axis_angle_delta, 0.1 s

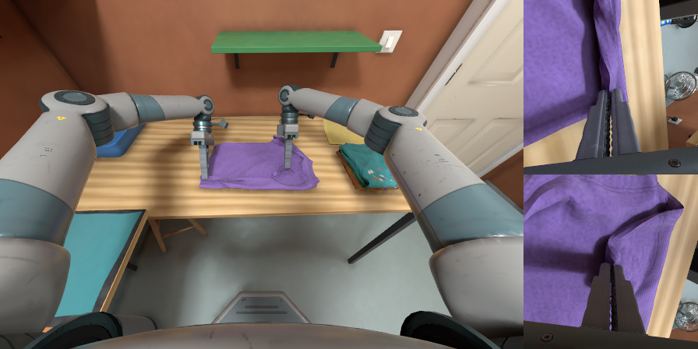R 633 -105 36, -47 0 -88, -88 0 47, 3. L 581 220 30, -64 0 -77, -77 -1 64, 4. Base. Head 0 49. Camera 135 0 550, 66 0 -76, 0 -100 0

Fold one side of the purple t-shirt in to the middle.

right position: 0.5 0.0 -0.1; rotation: -0.03 -1.00 0.00 0.7; gripper: 0.5
left position: 0.0 0.0 -0.1; rotation: -0.02 -1.00 0.00 1.5; gripper: 0.0
base: 0.0 0.0 0.0
head: -0.1 0.0
